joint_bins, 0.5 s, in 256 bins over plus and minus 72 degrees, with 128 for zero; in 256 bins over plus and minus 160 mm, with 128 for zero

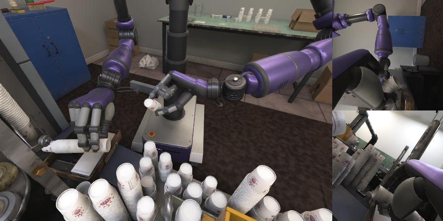R joints -15 0 -10 103 -28 -1 27, 690 -195 684, 72 13 -68, 67 9 73, 46, tips 27 45 217, 42 116 219, 11 118 219, -18 75 98, -38 73 89. L joints 28 43 -75 106 -44 26 24, 458 -25 717, 46 -72 -52, 63 68 -38, 25, tips 26 -46 217, 26 -118 219, 12 -77 114, -17 -73 102, -38 -71 93. Torso joints 502. Camera 977 127 1154, -74 -15 -66, -20 98 1

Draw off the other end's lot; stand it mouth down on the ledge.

144 149 108 138 150 69 129 48 128 128 128 128 128 128 128 128 128 128 128 128 128 128 128 116 123 139 124 126 122 108 15 128 128 128 128 128 128 128 128 128 128 128 128 128 128 128 128
